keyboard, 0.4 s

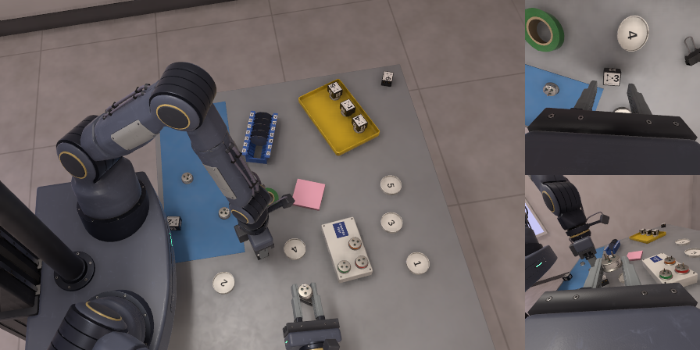R 7 1178 363, -14 0 99, 96 25 13, 31. L -99 1260 507, 0 100 0, 39 0 -92, 51. Base. Camera 1326, -6 87 48, 100 7 0

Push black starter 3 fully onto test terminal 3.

R> x13 L> f38
